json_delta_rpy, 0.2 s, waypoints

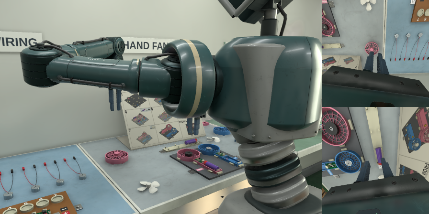R 504 -36 72, 0 1 -100, 95 30 0, 32. L 380 328 232, 1 0 -100, 0 100 0, 12. Base. Camera -486 440 417, 93 -30 -21, -31 -95 1

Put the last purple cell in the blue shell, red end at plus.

{"right": {"position": {"x": 13.9, "y": -2.4, "z": -6.0}, "rotation": {"roll": -0.2, "pitch": -0.5, "yaw": -1.3}}, "left": {"position": {"x": -0.1, "y": -0.1, "z": 0.0}}, "base": {"forward": 0.1, "left": 0.2, "turn_left": 0.0}}
